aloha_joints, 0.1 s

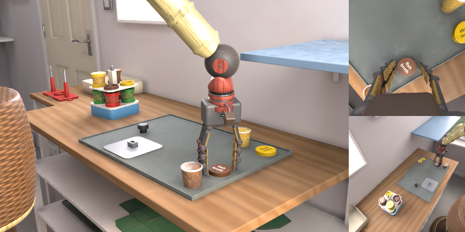R joints 46 46 29 65 9 42 -113, 527 -478 830, 6 9 -99, 87 -50 1, 71. Torso joints 286. Base. Camera -173 -1149 1259, 61 74 -29, 76 -64 -4
[0.808, 0.796, 0.500, 1.128, 0.152, 0.741, -1.971, 0.54, 0.286, 0.000, 0.000, 0.000]

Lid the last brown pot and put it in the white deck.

[0.808, 0.797, 0.500, 1.127, 0.152, 0.743, -1.970, 0.24, 0.286, 0.000, 0.000, 0.000]
